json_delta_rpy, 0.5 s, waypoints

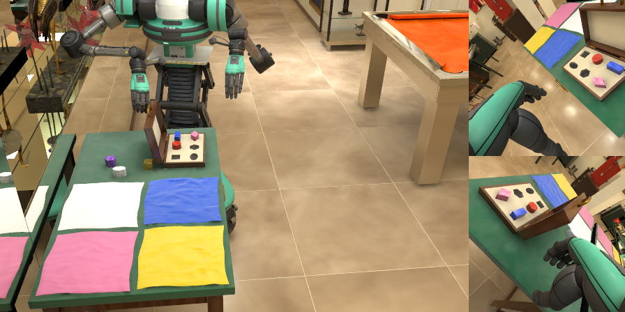R 377 -71 913, 6 -11 -99, 91 42 1, 54, tips 15 13 124, 21 81 126, 4 81 125, -13 82 122, -28 84 110. L 363 299 1007, 0 0 -100, -100 0 0, 96, tips 15 12 123, 21 -106 124, 4 -106 125, -13 -107 122, -28 -104 102. Base. Camera 2133 555 1806, -84 -11 -53, -13 99 0

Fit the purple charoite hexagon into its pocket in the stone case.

{"right": {"position": {"x": 107.0, "y": -56.4, "z": -9.9}, "rotation": {"roll": 0.9, "pitch": 0.5, "yaw": -0.9}, "grip": 0.57, "thumb": {"thumb_x": 0.0, "thumb_y": -0.8, "thumb_z": 0.0}, "index": {"index_x": 0.0, "index_y": 0.4, "index_z": 0.0}, "middle": {"middle_x": 0.0, "middle_y": 0.5, "middle_z": 0.0}, "ring": {"ring_x": 0.0, "ring_y": 0.5, "ring_z": 0.0}, "little": {"little_x": 1.0, "little_y": 1.1, "little_z": 0.0}}, "left": {"position": {"x": 0.4, "y": 0.2, "z": -0.2}}}
